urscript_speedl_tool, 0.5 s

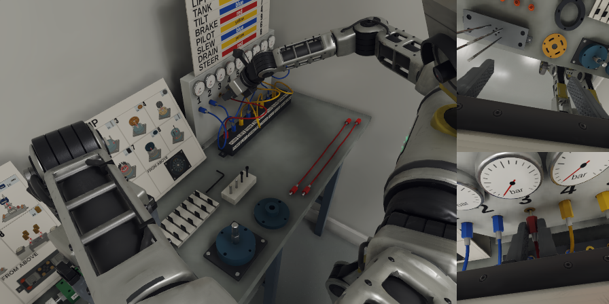R -24 571 927, -55 73 41, 60 0 80, 15. L -167 418 233, 0 100 0, 57 0 82, 110. Base. Camera 735, -3 67 74, 100 4 0

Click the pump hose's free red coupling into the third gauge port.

speedl(in_tool([0.034, 0.004, 0.022, -0.01, 0.07, 0.01]), a=5) # right
rq_move(255) # right
speedl(in_tool([0.000, 0.000, 0.000, 0.00, 0.00, 0.00]), a=5) # left
rq_move(0) # left
set_base([-0.001, 0.000, 0.000])
